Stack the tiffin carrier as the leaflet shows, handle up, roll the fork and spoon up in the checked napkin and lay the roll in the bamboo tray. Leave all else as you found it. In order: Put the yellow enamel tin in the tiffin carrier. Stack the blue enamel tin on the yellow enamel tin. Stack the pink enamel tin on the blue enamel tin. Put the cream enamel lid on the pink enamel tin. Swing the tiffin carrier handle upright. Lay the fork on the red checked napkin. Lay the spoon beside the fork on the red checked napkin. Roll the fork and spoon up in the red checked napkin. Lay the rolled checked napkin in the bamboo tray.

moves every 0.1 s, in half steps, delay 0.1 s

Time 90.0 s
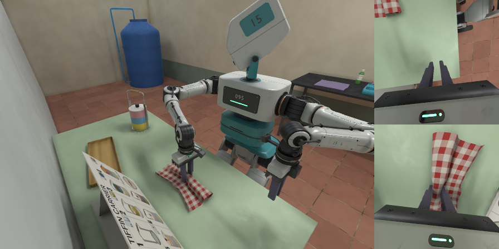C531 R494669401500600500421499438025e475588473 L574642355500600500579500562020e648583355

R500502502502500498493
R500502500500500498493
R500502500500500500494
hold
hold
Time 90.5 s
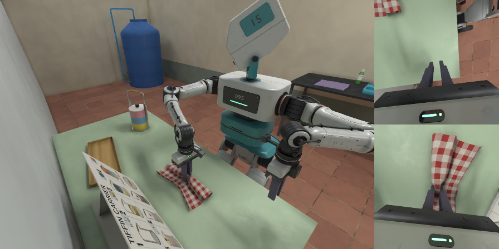C531 R494668401500600500421500438014e475588473 L574642355500600500579500562020e648583355

R500502500500500500495
R500498500
R500480500
R500458500
R500444500
R500436500e502462502
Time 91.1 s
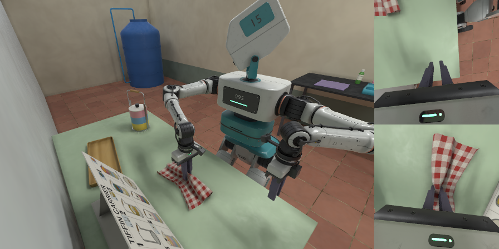C531 R494664401500600500421500438013e475586473 L574642355500600500579500562020e648583355

R500436500
R500438500
R500448500 L500500500
R500460500
R500480500
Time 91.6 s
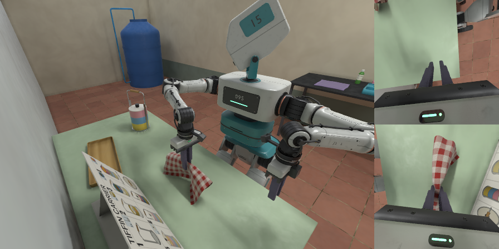C531 R494648401500600500421500438013e476577474 L574642355500600500579500562020e648584355

R500492500
hold
hold
hold
hold
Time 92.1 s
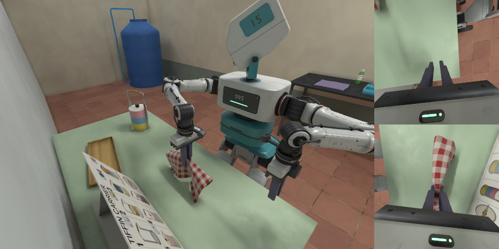C531 R494645401500600500421500438013e476576474 L574642355500600500579500562020e648584355

hold
hold
hold
R500500500
hold
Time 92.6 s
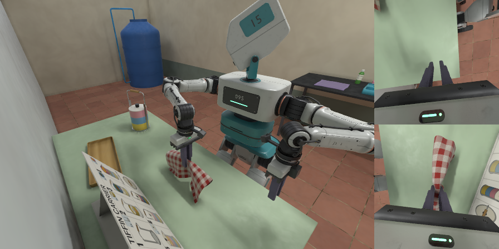C531 R494645401500600500421500438013e476576474 L574643355500600500579500562020e648584355

hold
hold
hold
hold
hold
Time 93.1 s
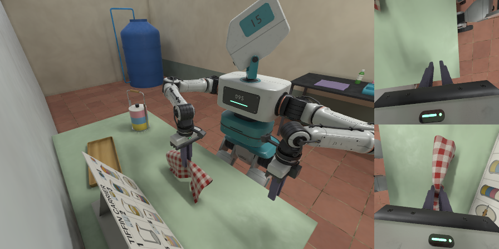C531 R494645401500600500421500438013e476576474 L574643355500600500579500562020e648584355

B501500500
B510500500
B526500500
B540500500
B548500500
B548500500
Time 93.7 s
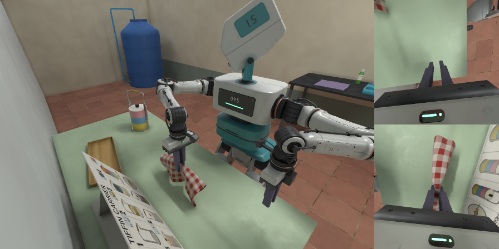C531 R485645393500600500421500438013e469576467 L564643347500600500579500562020e641584348

B541500500
B528500500
hold
hold
hold
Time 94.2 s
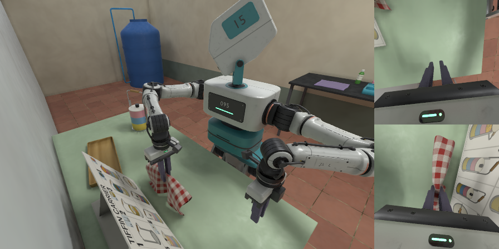C531 R473645382500600500421500438013e455576455 L552643336501600501579499562020e627584335

hold
R498502498
hold
hold
hold
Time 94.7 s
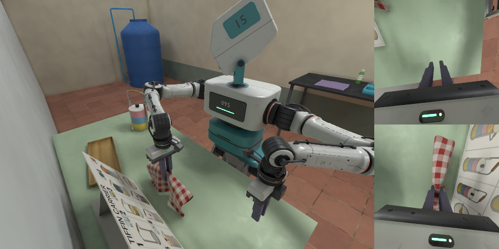C531 R474645382500600500421500438013e455576455 L553642337500600500579500562020e627584336

hold
hold
hold
hold
hold
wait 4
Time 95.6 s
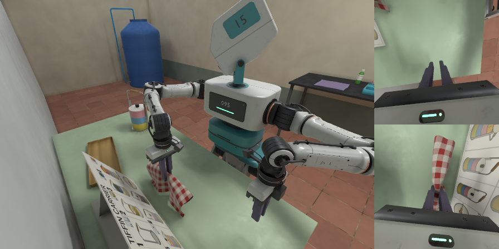C531 R474645382500600500421500438013e455576455 L553643337500600500579500562020e627584336

hold
hold
hold
hold
hold
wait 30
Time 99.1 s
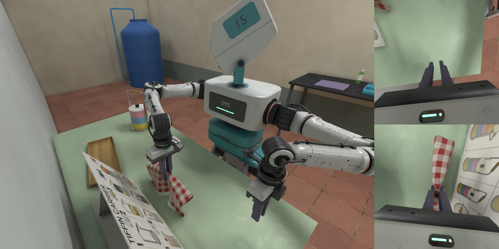C531 R474645382500600500421500438013e455576455 L553643337500600500579500562020e627584336

hold
hold
hold
hold
hold
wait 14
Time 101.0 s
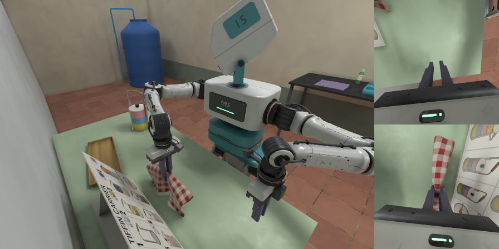C531 R474645382500600500421500438013e455576455 L553643337500600500579500562020e627584336

hold
hold
hold
hold
hold
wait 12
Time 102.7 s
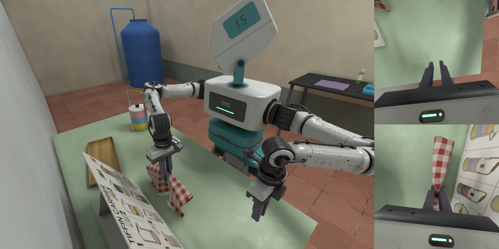C531 R474645382500600500421500438013e455576455 L553643337500600500579500562020e627584336

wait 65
R479500522500502500500
R457500546498504502500
R440500565496504503500
R431500574498506502500e462496586
R428502579498506502500e468496585
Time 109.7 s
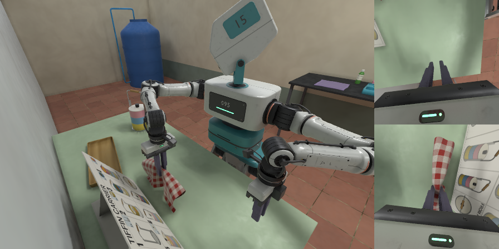C531 R465645391498600498420498440013e449577465 L553643337500600500579500562020e627584336

R426502581499506504500e472504588
R426502581499506504500e479504591
R426502579499506504500e486504586
R428500577499506504500e492506583
R428500579501506504500e497506580
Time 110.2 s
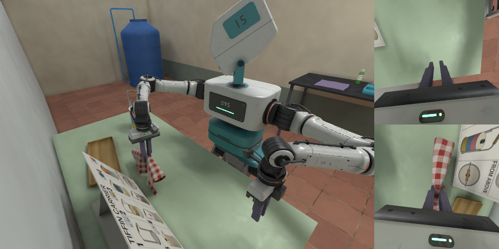C531 R445646413495600496417494445013e442577491 L553643337500600500579500562020e627584336

R426502579501506504500e501508579
R426502579499506504500e505512578
R426500579499506504500e509512576
R428502579499506504500e514508571
R426502579499506504500
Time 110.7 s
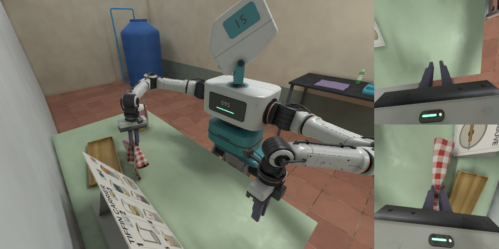C531 R425646436491599495414490450013e443580513 L553642337500600500579500562020e627583336

R425502575499506504500
R422510556499506504500
R420522530
R421530499500502502500
R427536476
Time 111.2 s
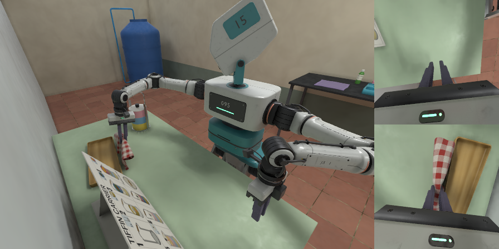C531 R404649453489599493412487454013e446583524 L553642337500600500579500562020e627584336

R434532467
R439528466e487502437
R441524465
R443522465
R448520468
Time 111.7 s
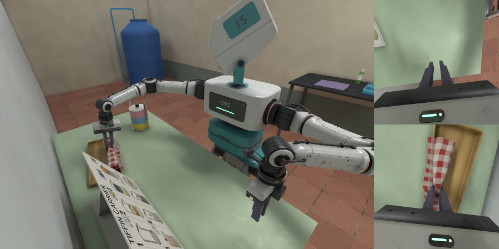C531 R385658446489599494412487455013e442585507 L553642337500600500579500562020e627584336

R455516473
R460514476
R466512479
R491510493
R513506506
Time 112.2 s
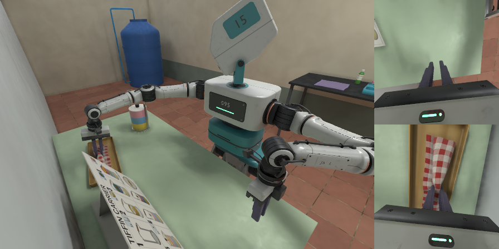C531 R373663439489599494412487455013e442590487 L553643337500600500579500562020e627584336

R523506514
R524508512
R522512511
R517514507500500500531
R511510504
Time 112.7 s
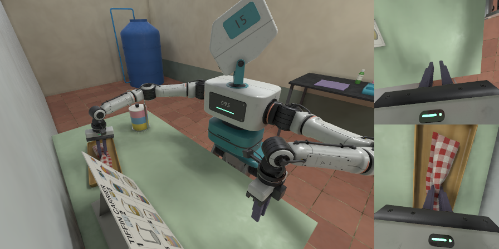C531 R378665441487599494412486455013e441590497 L553643337500600500579500562020e627584336

R504502501
R500498502
R500496500
hold
R500498500
